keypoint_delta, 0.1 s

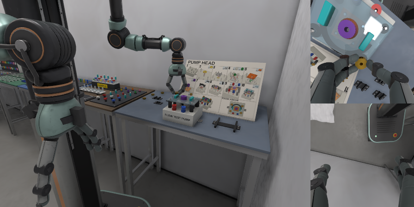R -172 237 270, 0 100 0, 23 0 97, 126, tips 0 -75 146, 12 74 147, -12 74 147. L 110 252 842, 0 100 0, -100 0 0, 13, tips 0 16 144, 12 -14 145, -12 -15 145. Base. Camera 374, -1 35 94, 100 2 0

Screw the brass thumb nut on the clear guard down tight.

R500500500 L501500502515499508484499491t500491497i500506498m500506498
